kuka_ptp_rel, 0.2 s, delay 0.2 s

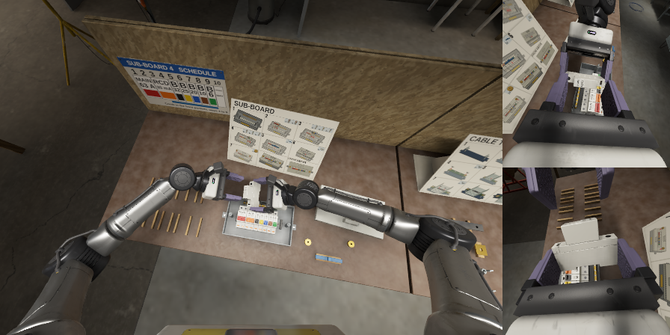R joints 35 40 -79 106 86 -22 -49, 377 -20 204, 9 88 -47, 99 -10 0, 89. L joints 21 36 -48 108 94 -54 -64, 385 45 265, -9 -90 -42, -99 10 0, 56. Torso joints 648. Base. Head 0 69. Camera 216 0 891, 36 0 -93, 0 -100 0

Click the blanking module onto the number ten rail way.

R: PTP_REL {A1 0.00, A2 0.10, A3 0.01, A4 0.05, A5 0.06, A6 -0.02, A7 -0.06}
R: GRIP(74.6)
L: PTP_REL {A1 0.03, A2 -0.97, A3 -0.58, A4 -0.38, A5 -0.97, A6 0.38, A7 0.39}
